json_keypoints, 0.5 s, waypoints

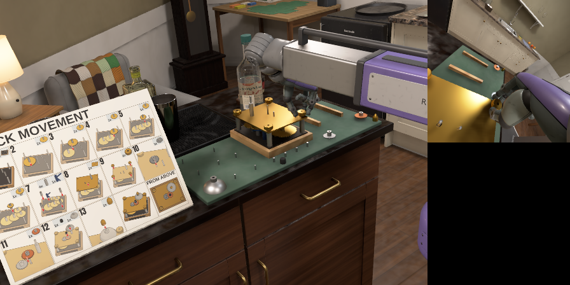R 649 213 102, 0 -1 -100, 10 -99 1, 17, tips 17 32 122, 25 62 123, 7 65 123, -8 29 64, -17 31 57. Base. Camera -412 626 599, 88 -13 -45, -20 -97 -12
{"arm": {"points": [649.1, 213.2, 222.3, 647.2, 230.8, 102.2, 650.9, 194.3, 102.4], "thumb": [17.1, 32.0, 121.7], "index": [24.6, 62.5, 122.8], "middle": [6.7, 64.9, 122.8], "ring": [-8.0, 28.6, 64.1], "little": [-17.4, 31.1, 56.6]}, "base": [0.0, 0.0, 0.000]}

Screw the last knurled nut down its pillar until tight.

{"arm": {"points": [648.0, 213.4, 223.2, 645.4, 234.3, 103.1, 650.5, 191.2, 103.3], "thumb": [16.8, 27.6, 121.7], "index": [24.5, 67.0, 123.1], "middle": [5.9, 69.3, 123.0], "ring": [-7.9, 28.7, 64.1], "little": [-16.6, 31.2, 57.5]}}
